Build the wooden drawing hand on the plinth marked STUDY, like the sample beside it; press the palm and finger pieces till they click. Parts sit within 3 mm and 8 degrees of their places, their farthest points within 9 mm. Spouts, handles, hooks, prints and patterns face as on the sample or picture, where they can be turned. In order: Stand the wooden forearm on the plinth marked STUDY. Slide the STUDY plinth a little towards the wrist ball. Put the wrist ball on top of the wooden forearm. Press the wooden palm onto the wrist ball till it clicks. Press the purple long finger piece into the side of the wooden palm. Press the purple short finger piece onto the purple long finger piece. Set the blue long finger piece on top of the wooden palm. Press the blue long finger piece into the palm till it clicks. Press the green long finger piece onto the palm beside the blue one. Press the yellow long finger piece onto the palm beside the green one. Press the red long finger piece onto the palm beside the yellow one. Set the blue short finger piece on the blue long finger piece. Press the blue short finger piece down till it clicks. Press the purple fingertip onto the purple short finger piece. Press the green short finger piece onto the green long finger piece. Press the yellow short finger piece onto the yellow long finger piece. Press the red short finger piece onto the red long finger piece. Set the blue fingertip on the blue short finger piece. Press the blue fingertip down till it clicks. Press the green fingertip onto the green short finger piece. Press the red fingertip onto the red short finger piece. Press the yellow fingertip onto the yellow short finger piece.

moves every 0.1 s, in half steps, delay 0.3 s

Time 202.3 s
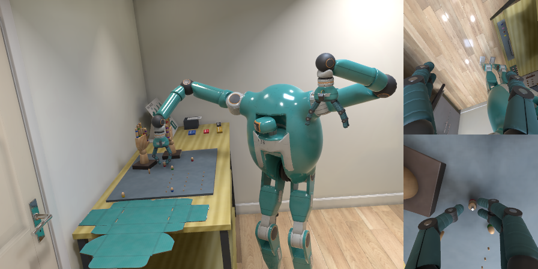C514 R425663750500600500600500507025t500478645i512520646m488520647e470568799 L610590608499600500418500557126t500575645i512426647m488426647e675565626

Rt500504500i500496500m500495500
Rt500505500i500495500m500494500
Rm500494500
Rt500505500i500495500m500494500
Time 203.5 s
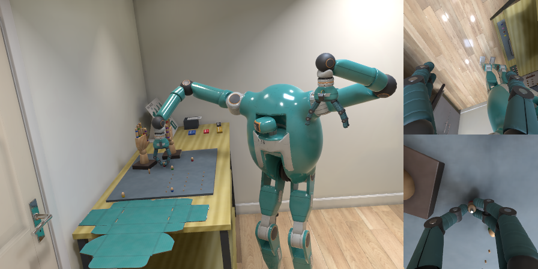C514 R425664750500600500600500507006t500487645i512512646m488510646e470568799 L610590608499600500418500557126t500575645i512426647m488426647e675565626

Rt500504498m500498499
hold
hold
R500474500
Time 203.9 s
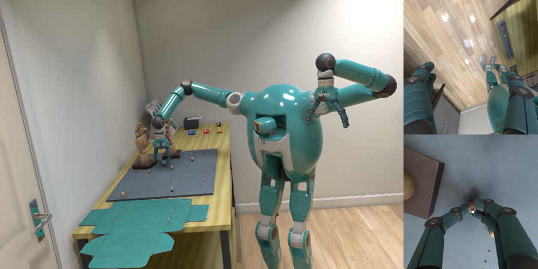C514 R425664750500600500600500507005t500488645i512512646m488508646e470568799 L610590608499600500418500557126t500575645i512426647m488426647e675565626

R500444500
R497416504
R495398505
R488390508
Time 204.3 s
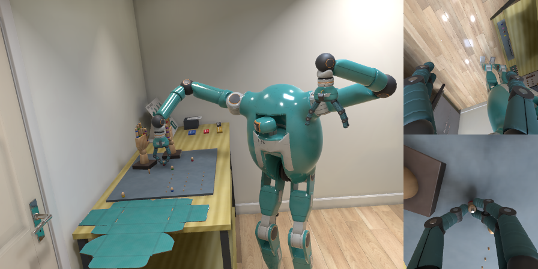C514 R425658750500600500600500507005t500488645i512512646m488508646e471565800 L610590608500600500418500557126t500575645i512426647m488426647e675565626

R484390509500502500500t500506498
R480392513i500493498m500497499
R475394518t500507497i500492497m500496499
R468396523500502498500
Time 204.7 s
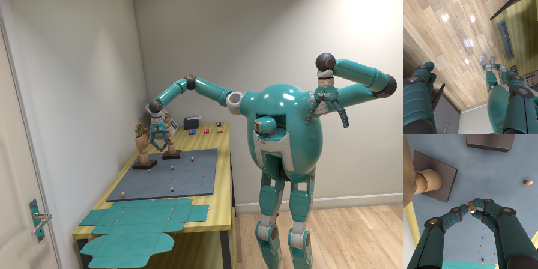C514 R423635752500600500600500507005t500488645i512512646m488508646e476560803 L610590608499600500418500557126t500575645i512426647m488426647e675565626

R461398526t500507497
R454404531502502500500
R447412538
R437432546
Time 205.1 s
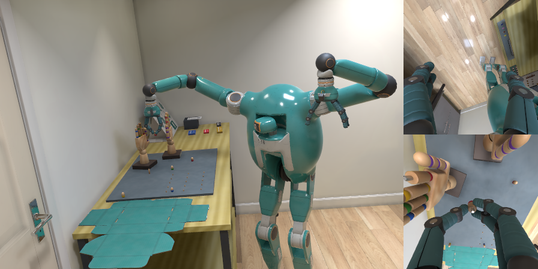C514 R417613757500600499600500506005t500488645i512512646m488508646e476559803 L610590608499600500418500557126t500575645i512426647m488426647e675565626

R433458547
R452496534
R475526518
R488524508
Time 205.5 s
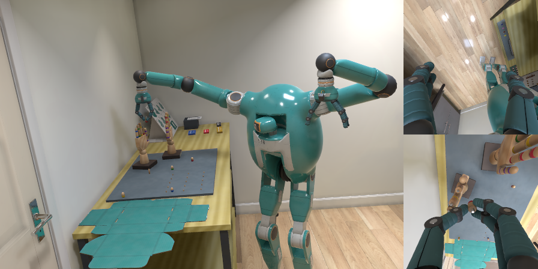C514 R404597766500600499600500506005t500488645i512512646m488508646e469565795 L610590608499600500418500557126t500575645i512426647m488426647e675565626

hold
hold
hold
hold
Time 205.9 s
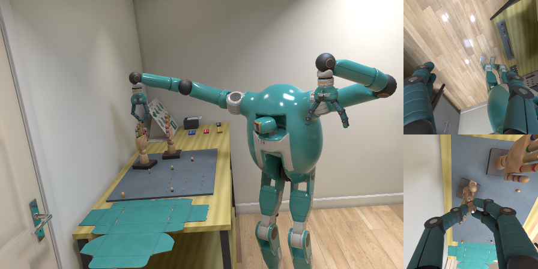C514 R401601768500600500600500506005t500488645i512512646m488508646e467566793 L610590608499600500418500557126t500575645i512426647m488426647e675565626

R494508499501502496500
R490518498499502494500
R490522496499500494500
R496518499499500494500
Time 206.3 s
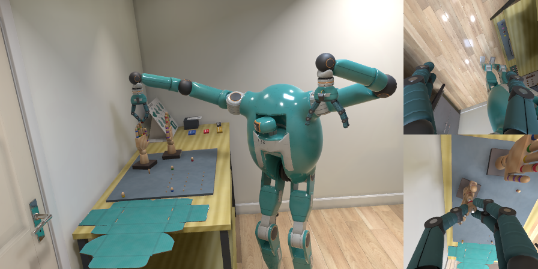C514 R400602769501600500600499505005t500488645i512512646m488508646e467567792 L610590608499600500418500557126t500575645i512426647m488426647e675565626

R500514500
R500512500
R500510500
R500508500
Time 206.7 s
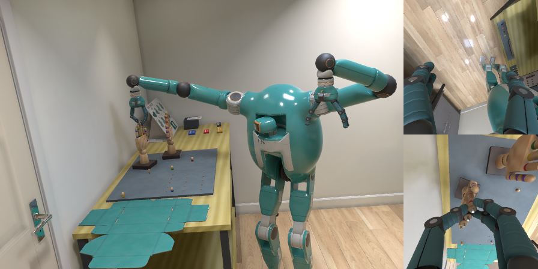C514 R399606768505600499600495505005t500488645i512512646m488508646e465569790 L610590608499600500418500557126t500575645i512426647m488426647e675565626

R500506500
hold
hold
hold
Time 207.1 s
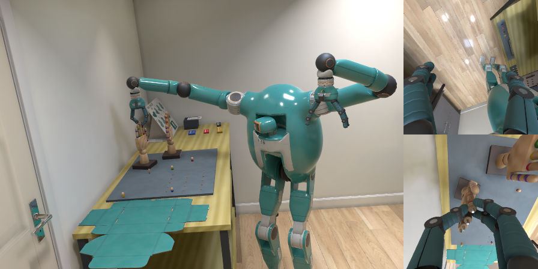C514 R399608768505600499600495505005t500488645i512512646m488508646e465569791 L610590608499600500418500557126t500575645i512426647m488426647e675565626

R500502500t500514494i500486494m500492497
R500506500t500524487i500478489m500484492
R498510500t500527484i500475487m500481490
R498512500t500527484i500474486
R498514500i500473486
R496518499t500525485
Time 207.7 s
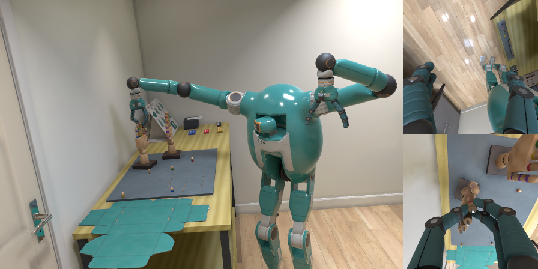C514 R399608768505600499600495505002t500490644i512512646m488506645e465569791 L610590608499600500418500557126t500575645i512426647m488426647e675565626

R496520499m500484492
R496520499
Ri500476489m500481490
hold
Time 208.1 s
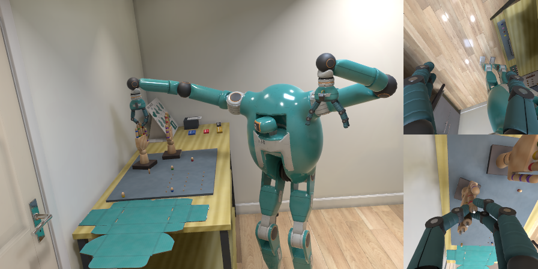C514 R399609768504600499600496505001t500491644i512512646m488505645e465569791 L610590608499600500418499557126t500575645i512426647m488426647e675565626

hold
R498508500
R500500500t500520489i500482492m500485493
R500500500t500507497i500493498m500495498
R500500500t500499500i500501500m500501500
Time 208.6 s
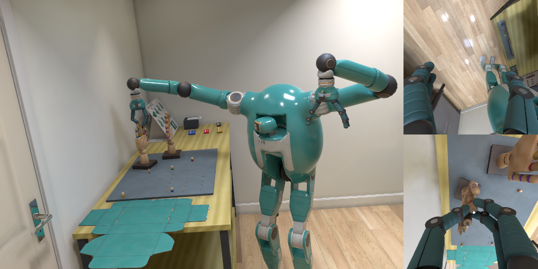C514 R399609768505600499600495505001t500491644i512512646m488505645e465569791 L610591608499600500418499557126t500575645i512426647m488426647e675565626

R500500500500500500500t500498500i500502500m500502500
Rt500498500i500503500m500503500
Rt500497500i500503500m500504500
Rt500498499
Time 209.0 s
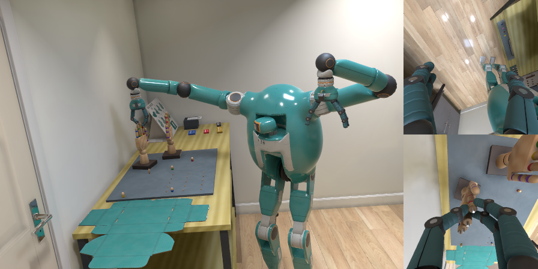C514 R399608768505600499600495506005t500488644i512514647m488507645e465569791 L610590608499600500418500557126t500575645i512426647m488426647e675565626

Ri500502499
Rt500501500i500500499m500502500
Rt500501500m500501499
hold
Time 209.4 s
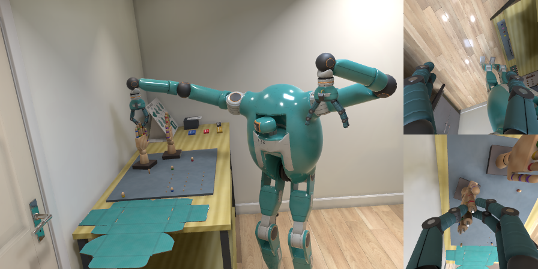C514 R399608768505600499600495506011t500486643i512517646m488510645e465569791 L610590608499600500418500557126t500575645i512426647m488426647e675565626

hold
R500474498500502500500t500497501i500502501m500507501
R504450490500504500500t500495502m500509502e495492481
R514442464500510500500e492490476
R525448437500514500500t500496501m500503501e497486479
R533478416500516500500i500501500
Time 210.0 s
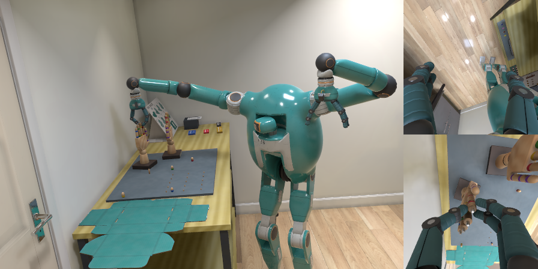C514 R399605768505600499600495505013t500485644i512517646m488514645e464568789 L610590608499600500418500557126t500575645i512426647m488426647e675565626

R537506403500520502500
R537530401500522502500
R537538403500524502500
R539544403500526500500
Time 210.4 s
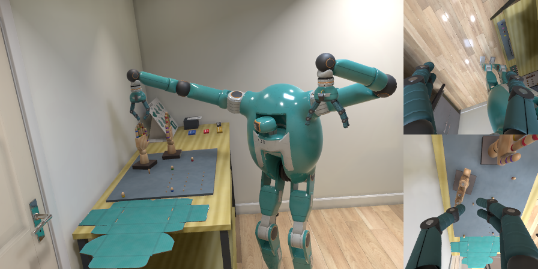C514 R405597753504600499600495494021t500481646i512518647m488519646e464567786 L610590608500600500418500557126t500575645i512426647m488426647e675564626

R539550405498528500500
R536554407498528502500
R534556408500528502500
R536556411500530502500e484518461
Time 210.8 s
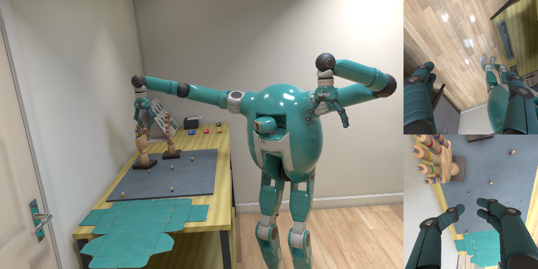C514 R413605733503600499597496476021t500480646i512519647m488519646e462570783 L610590608500600500418500557126t500575645i512426647m488426647e675564626

R536558411500530502500e487518459
R536558411500530502500
R533560412500530500500
R533562414500528500500
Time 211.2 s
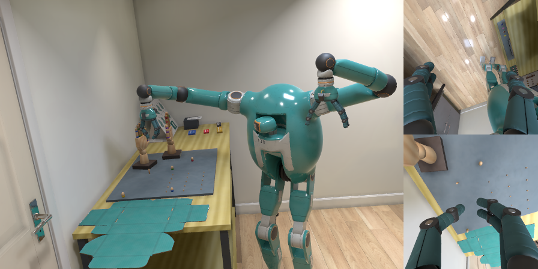C514 R421617713502600499590498456021t500480646i512519647m488519646e459574775 L610590608500600500418500557126t500575645i512426647m488426647e675565626

R533562414500526502500
R535564415500526502500
R535564415500526502500
R533566416500524502500
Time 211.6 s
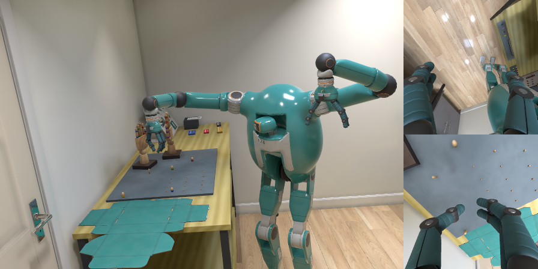C514 R429630694501600500578499438021t500480646i512519647m488519646e456581762 L610590608500600500418500557126t500575645i512426647m488426647e675564626

R533564416498522500500
R532564418500518500500e512532427
R529560426500516502500e516528430
R522546441500512502500e516524444
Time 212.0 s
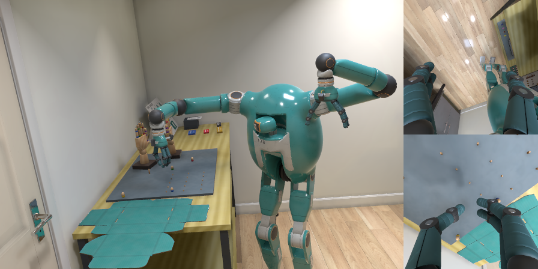C514 R436644676500600500565500424021t500480646i512519647m488519646e456590746 L610590608500600500418500557126t500575645i512426647m488426647e675564626

R515534460
R510520479500502500500
hold
hold
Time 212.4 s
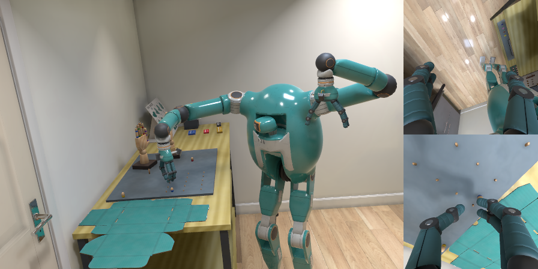C514 R442655661500600501557500418021t500480646i512519647m488519646e460595734 L610590608499600500418500557126t500575645i512426647m488426647e675564626

hold
R502514500
R506528501
R506534501
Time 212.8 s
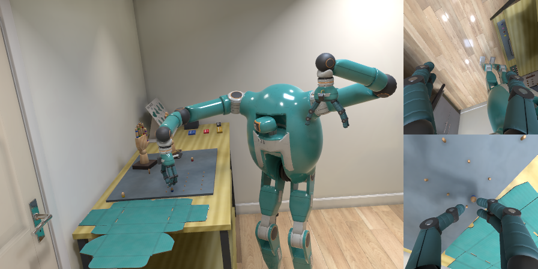C514 R443657660500600500557500418021t500480646i512519647m488519646e460596733 L610590608499600500418500557126t500575645i512426647m488426647e675564626

R502530500
R502526500
R502520500
R500510500
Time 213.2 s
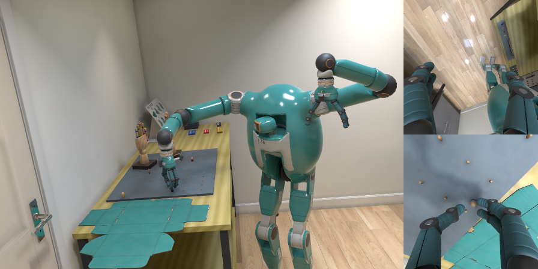C514 R443662660500600500557500418021t500480646i512519647m488519646e460599733 L610590608500600500418500557126t500575645i512426647m488426647e675564626

hold
hold
Rt500504500i500496500m500497500
Rt500505500m500496500
